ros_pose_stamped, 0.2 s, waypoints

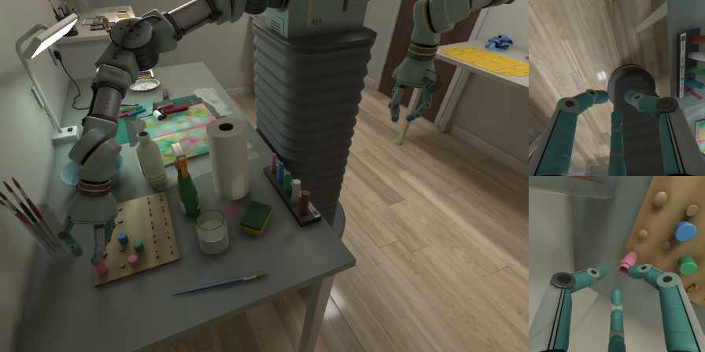R 418 -768 91, 24 -34 -91, 23 93 -29, 35, tips 0 -25 147, 22 13 146, -22 13 147. L 428 43 270, -1 0 -100, 24 -97 0, 28, tips 0 22 147, 19 -11 147, -19 -11 146. Base. Camera 936 -566 648, -71 30 -64, 39 92 0
right_pose: {position: {x: 0.4175, y: -0.7684, z: 0.0909}, orientation: {x: 0.095, y: 0.972, z: -0.163, w: 0.137}}
right_gripper: {position: 0.0349}
right_thumb: {thumb_x: 0.0000, thumb_y: -0.0254, thumb_z: 0.1466}
right_index: {index_x: 0.0224, index_y: 0.0127, index_z: 0.1464}
right_middle: {middle_x: -0.0219, middle_y: 0.0125, middle_z: 0.1465}
left_pose: {position: {x: 0.4283, y: 0.0430, z: 0.2704}, orientation: {x: -0.993, y: -0.121, z: 0.003, w: 0.002}}
left_gripper: {position: 0.0277}
left_thumb: {thumb_x: 0.0000, thumb_y: 0.0218, thumb_z: 0.1470}
left_index: {index_x: 0.0194, index_y: -0.0110, index_z: 0.1468}
left_middle: {middle_x: -0.0185, middle_y: -0.0107, middle_z: 0.1464}
base: {forward: 0.0000, left: 0.0000, turn_left: 0.000}

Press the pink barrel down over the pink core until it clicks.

right_pose: {position: {x: 0.4180, y: -0.7679, z: 0.0909}, orientation: {x: 0.095, y: 0.972, z: -0.164, w: 0.136}}
right_thumb: {thumb_x: 0.0000, thumb_y: -0.0257, thumb_z: 0.1467}
right_index: {index_x: 0.0227, index_y: 0.0128, index_z: 0.1465}
right_middle: {middle_x: -0.0222, middle_y: 0.0127, middle_z: 0.1467}
left_pose: {position: {x: 0.4283, y: 0.0433, z: 0.2706}, orientation: {x: -0.993, y: -0.121, z: 0.003, w: 0.002}}
left_gripper: {position: 0.0279}
left_index: {index_x: 0.0202, index_y: -0.0108, index_z: 0.1461}
left_middle: {middle_x: -0.0186, middle_y: -0.0108, middle_z: 0.1463}
base: {forward: -0.0002, left: -0.0002, turn_left: 0.000}
